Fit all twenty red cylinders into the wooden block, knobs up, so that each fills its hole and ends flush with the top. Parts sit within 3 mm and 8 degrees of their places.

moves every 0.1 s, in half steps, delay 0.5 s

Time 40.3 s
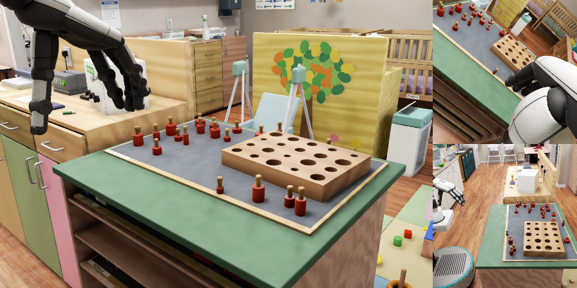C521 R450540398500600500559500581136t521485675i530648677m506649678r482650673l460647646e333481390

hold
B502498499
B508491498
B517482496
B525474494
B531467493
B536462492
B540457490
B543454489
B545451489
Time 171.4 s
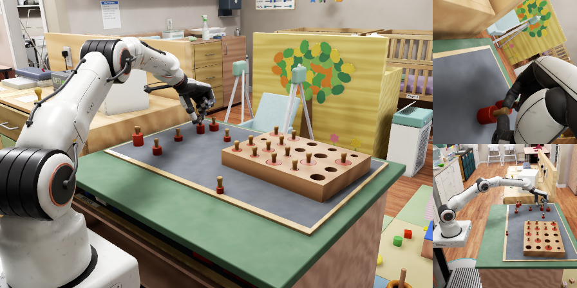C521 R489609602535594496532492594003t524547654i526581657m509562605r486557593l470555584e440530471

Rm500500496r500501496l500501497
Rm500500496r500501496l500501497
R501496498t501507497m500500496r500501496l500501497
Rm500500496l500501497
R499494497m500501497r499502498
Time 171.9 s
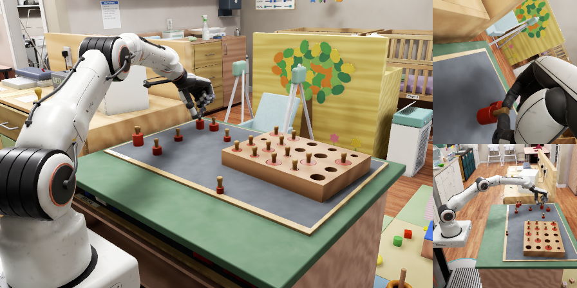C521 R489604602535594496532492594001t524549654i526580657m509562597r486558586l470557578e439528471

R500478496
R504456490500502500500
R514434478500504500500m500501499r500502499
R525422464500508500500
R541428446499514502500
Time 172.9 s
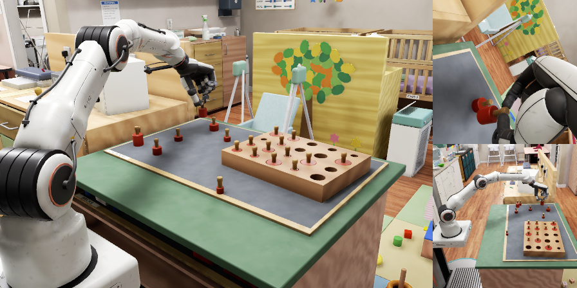C521 R493589596535594495537491593002t524549654i526580657m509564589r486561580l469559572e440522467

R566500414498524499500
R564500413498522499500
R564498413498522499500
R566498414497522501500
R567500412497524501500
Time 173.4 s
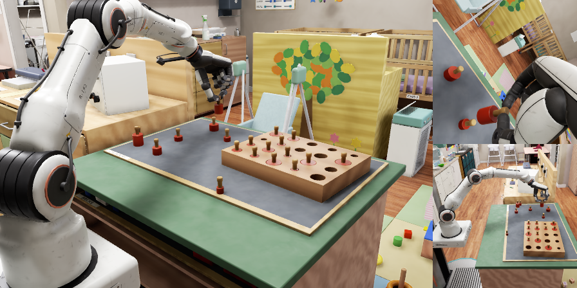C521 R509582575533594489553491584002t524549654i526580657m509564589r486561580l469559572e443508455

R566500414498524499500
R563500415498522499500
R563500415498522499500
R566498414498522499500
R565498416498522499500
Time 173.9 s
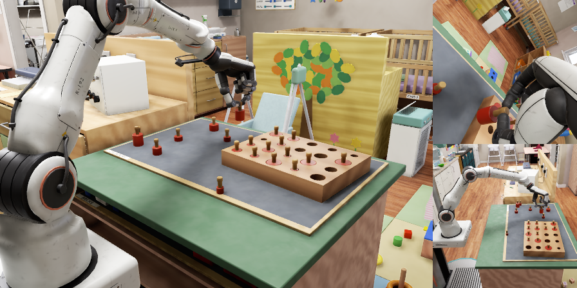C521 R527582552529594482570492571002t524549654i526580657m509564589r486561580l469559572e446500444

R564498413498522499500
R562500416498522499500
R563500415498522499500
R564498417498522499500
R566498414498522499500
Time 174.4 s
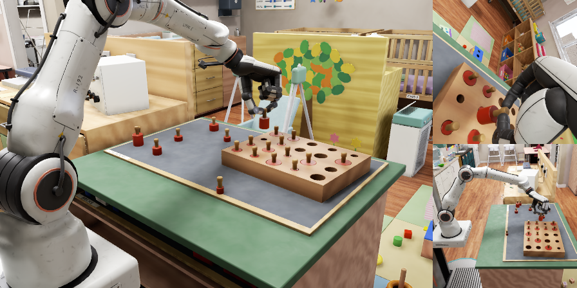C521 R545582528525594477583491555002t524549654i526580657m509564589r486561580l469559572e450496437

R565500416498522499500
R562506416498522499500
R561514418498522499500
R556528426498520499500
R548538435498516499500
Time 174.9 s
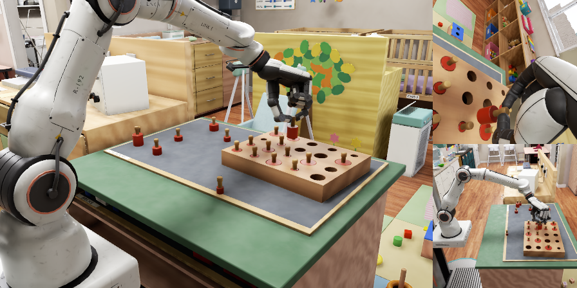C521 R562582505520594472593492536002t524549654i526580657m509564589r486561580l469559572e455495431

R531540458498510499500
R513536480
R502520497499502497500
R498506499
hold
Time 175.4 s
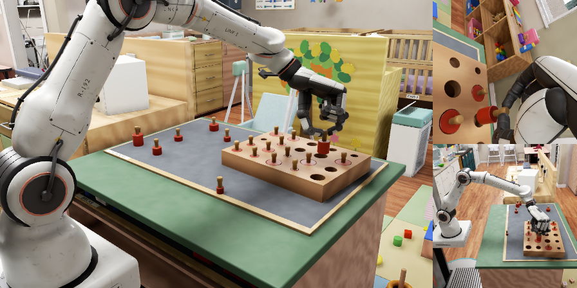C521 R578587483513594468598492517002t524549654i526580657m509564589r486561580l469559572e462497428

hold
hold
hold
hold
R497498501
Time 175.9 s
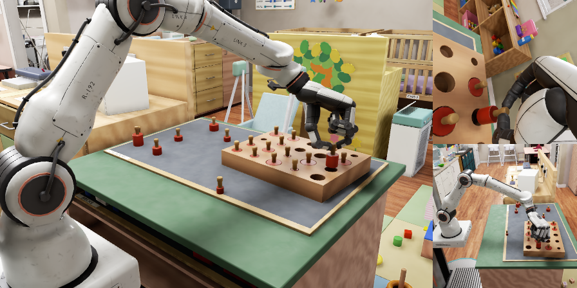C521 R581594479512594467599492513002t524549654i526580657m509564589r486561580l469559572e466499428

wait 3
R498502499
R499508497
R499510497
R498508499
R498508499501500498500
R498510499
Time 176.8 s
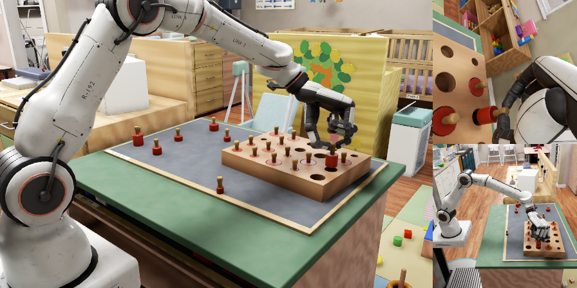C521 R581594479512594467599492514002t524549654i526580657m509564589r486561580l469559572e466499429

R498516499
R500524500
R498528499
R498526499
R498518499
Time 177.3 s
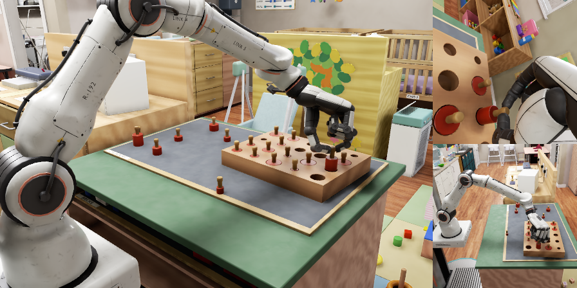C521 R581597479513594467599491514002t524549654i526580657m509564589r486561580l469559572e466500429

R498510499
hold
hold
hold
R499498497
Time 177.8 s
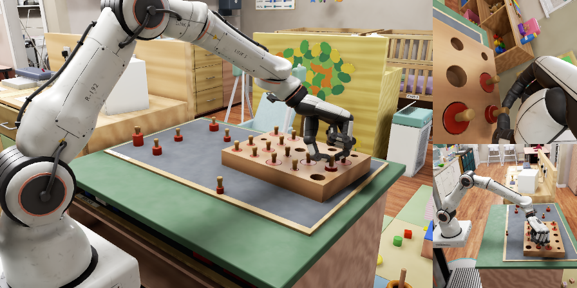C521 R581603479513594467599491514002t524549654i526580657m509564589r486561580l469559572e468502430

hold
R500498496
hold
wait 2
Rt501504498i501496498
R498500499t499500500i500499500
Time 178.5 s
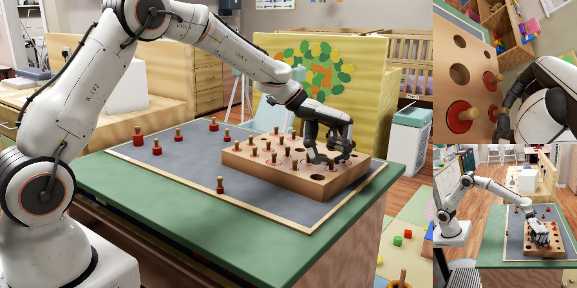C521 R581605479513594467599491514002t524549654i526580657m509564589r486561580l469559572e468502431

Rt500499500i500501500
Rt500498500i500502500
Rt500498500i500502500
R498496499t500497500i499503500
R498478499t500492500i499510499m500498506r500497504l501498503
R494458506498496499500i499511499m500497510r500498504l501496505
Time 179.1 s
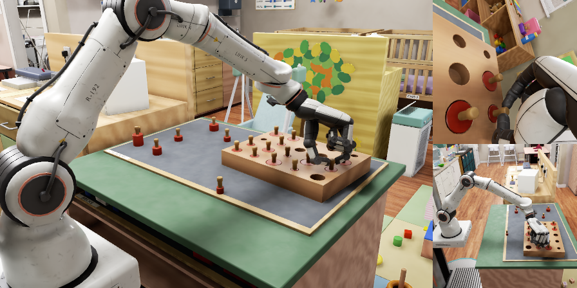C521 R581605479513594467599491514003t524548654i526581657m509564589r486561580l469559572e468502430

R477450533498488499500t500496500m500498512r500497509l500499506
R458460563498478499500m500500509l500499504
R446474582498472499500m500501506r500500505
R443486587498470499500r500500503l501500502
R442492591499468497500m500500502r500500503l501500502
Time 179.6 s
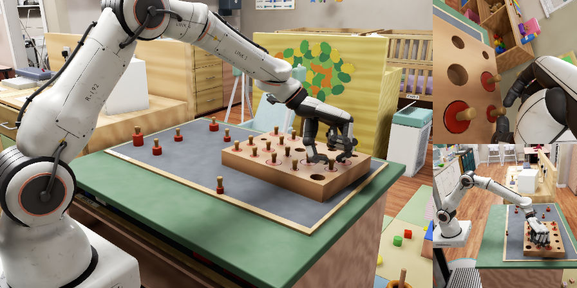C521 R581602479513594467599491514012t524542654i525588657m509563592r486560582l469558574e468502430

R440496592499468497500r500500503l501500502
R439498589498468499500r500500502l500500502
R442498589498468499500r500499502l500500503
R444500590501468498500
R442500589501468498500
